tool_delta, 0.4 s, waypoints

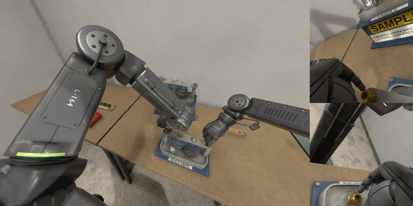R 251 428 255, 0 100 0, -89 0 -46, 13, tips 13 21 105, 13 59 105, 5 36 62, -8 34 55, -18 33 50. L 58 428 332, 0 100 0, 46 0 -89, 12, tips 13 -22 104, 13 -56 105, 5 -37 62, -8 -34 56, -18 -33 50. Base. Camera 576, 0 62 79, 100 0 0

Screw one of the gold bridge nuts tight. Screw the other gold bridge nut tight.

R501499500500500550492t500504500i500493500m500500500r500500499l500500500 L499499501501500551493t500496500i500506500m500501501l500500500
